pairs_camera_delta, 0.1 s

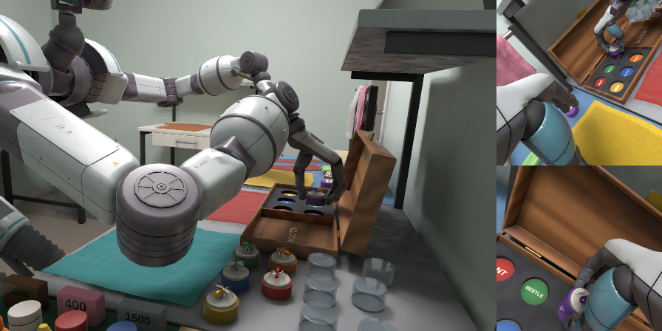R 174 74 875, -5 97 22, 98 10 -19, 43, tips 22 24 153, 30 87 155, 6 87 155. L 80 -132 1218, -5 97 22, -74 -19 65, 119, tips 22 14 152, 30 -130 154, 6 -130 154. Camera 1096, 6 -97 -22

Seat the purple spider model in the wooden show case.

R: position x=-2 y=+7 z=+0 grip=-15 thumb thumb_x=+1 thumb_y=+13 thumb_z=-2 index index_x=+0 index_y=-10 index_z=-2 middle middle_x=+0 middle_y=-4 middle_z=-1 | L: position x=+0 y=+0 z=+0
